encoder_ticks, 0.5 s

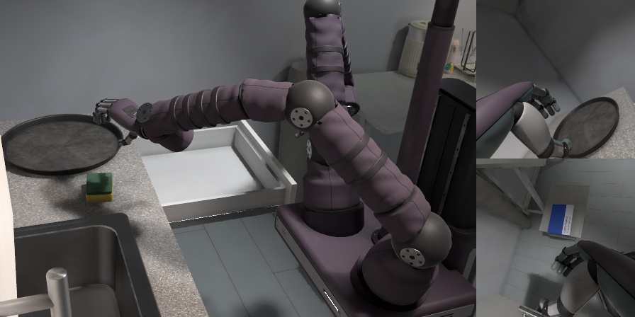R joints 104 9 -23 125 80 32 10, -90 -602 92, 59 -55 -58, -70 0 -71, 55, tips 15 7 139, 21 77 140, 4 77 140, -13 78 136, -27 80 120. L joints -49 55 -11 74 125 21 -136, 565 -421 301, 33 -60 -73, -36 64 -68, 55, tips 15 -7 140, 21 -77 140, 4 -77 140, -13 -77 136, -28 -80 120. Torso joints 493. Camera 763 923 1000, -33 -80 -50, -94 34 6
3228,2150,1784,3475,2957,2407,2158,55,15,7,139,21,77,140,4,77,140,-13,78,136,-27,80,120,1490,2669,1920,2892,3470,2290,499,55,15,-7,140,21,-77,140,4,-77,140,-13,-77,136,-28,-80,120,493

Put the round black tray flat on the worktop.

3230,2152,1781,3469,2951,2410,2163,55,15,7,139,21,77,140,4,77,140,-12,78,136,-27,80,120,1489,2663,1912,2905,3491,2306,484,55,14,-7,139,21,-77,140,4,-76,141,-12,-77,136,-28,-80,121,493
